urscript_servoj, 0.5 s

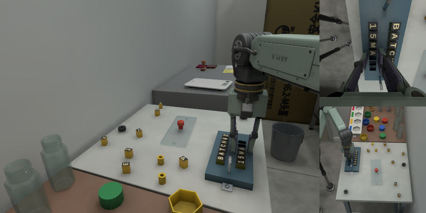R joints -103 108 63 143 58 91 -152, 458 106 38, 0 0 -100, 96 30 0, 26. Torso joints 475. Base. Camera 319 585 332, 62 -70 -36, -76 -65 -5
servoj([-1.7985, 1.8839, 1.1018, 2.4925, 1.0104, 1.5882, -2.6449])
rq_move(200)
set_torso([0.475])
set_base([0.000, 0.000, 0.0000])

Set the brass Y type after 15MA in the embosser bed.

servoj([-1.8000, 1.9014, 1.0524, 2.4592, 0.9624, 1.6163, -2.6329])
set_base([0.000, 0.000, -0.0001])
